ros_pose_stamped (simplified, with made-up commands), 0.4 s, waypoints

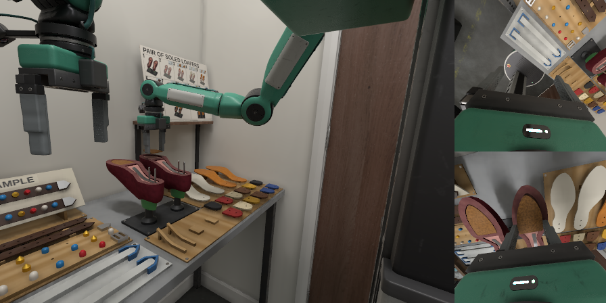R 635 -181 204, 0 0 -100, 2 -100 0, 54. L 340 193 301, 0 0 -100, 50 -86 0, 110. Base. Camera -37 343 353, 55 -82 -18, -83 -56 5
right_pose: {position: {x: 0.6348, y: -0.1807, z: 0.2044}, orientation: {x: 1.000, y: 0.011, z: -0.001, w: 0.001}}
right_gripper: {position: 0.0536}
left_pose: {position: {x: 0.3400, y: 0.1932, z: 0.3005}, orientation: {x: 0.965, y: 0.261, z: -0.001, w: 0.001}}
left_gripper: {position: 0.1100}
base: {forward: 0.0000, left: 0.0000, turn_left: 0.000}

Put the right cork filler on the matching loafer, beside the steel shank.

right_pose: {position: {x: 0.6349, y: -0.1808, z: 0.1861}, orientation: {x: 1.000, y: 0.007, z: 0.002, w: -0.001}}
right_gripper: {position: 0.0431}
left_pose: {position: {x: 0.3400, y: 0.1930, z: 0.3006}, orientation: {x: 0.965, y: 0.260, z: -0.001, w: 0.001}}
base: {forward: 0.0001, left: 0.0001, turn_left: 0.000}
